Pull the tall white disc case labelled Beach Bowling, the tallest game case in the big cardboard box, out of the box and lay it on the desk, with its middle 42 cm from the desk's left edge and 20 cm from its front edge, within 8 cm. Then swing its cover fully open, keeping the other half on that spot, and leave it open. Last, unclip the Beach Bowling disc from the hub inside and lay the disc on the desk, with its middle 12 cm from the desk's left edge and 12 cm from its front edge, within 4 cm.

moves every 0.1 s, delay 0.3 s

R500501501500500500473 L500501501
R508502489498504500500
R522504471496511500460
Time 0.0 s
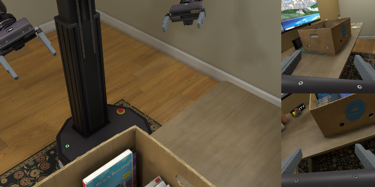C539 R431633439562550439423524441110e375532457 L535638503471507404408528529110e566580623

R530505460495515500460
R532505459495516501460
R531504461496516501460
R531503465497516501460
R530502471499515501460
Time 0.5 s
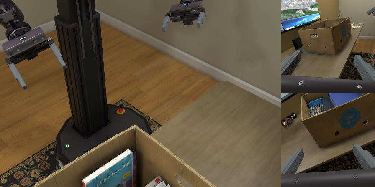C539 R442634424549545425413520455089e373543456 L536638502471507404408527529110e566580623

R529500477501515501464
R529498482504516500500
R529496488507515500500
R524496493507512500500
R516497497505509500500
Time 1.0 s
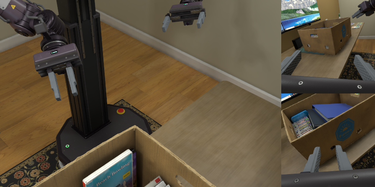C539 R459635408524546415403519483024e378563452 L535638502471507404408527529110e566580623

R512498500504506500500
R511498501504505500500
R510499501504506500500e498528511
R512500498506508500500e504551518
R514498492507511499500
